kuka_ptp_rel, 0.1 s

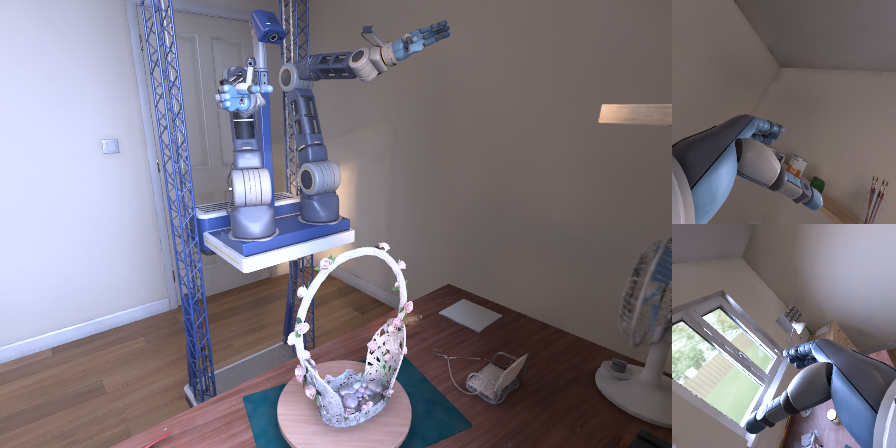R joints 21 -35 -2 142 34 -20 62, 520 -287 708, 100 6 6, 7 -99 -8, 81, tips 13 -10 103, 18 89 104, 3 90 105, -11 90 102. L joints 1 -27 -5 119 34 -24 35, 592 201 859, 96 -28 6, -23 -89 -40, 81, tips 13 10 103, 18 -89 104, 3 -89 105, -11 -90 102. Torso joints 643. Camera 1270 -669 678, -74 61 -30, 64 77 0

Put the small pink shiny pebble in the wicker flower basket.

L: SET_index({index_x -2.0, index_y 0.0, index_z 0.0})
L: SET_middle({middle_x 0.0, middle_y 15.0, middle_z -1.0})
L: SET_ring({ring_x 0.0, ring_y 9.0, ring_z 1.0})
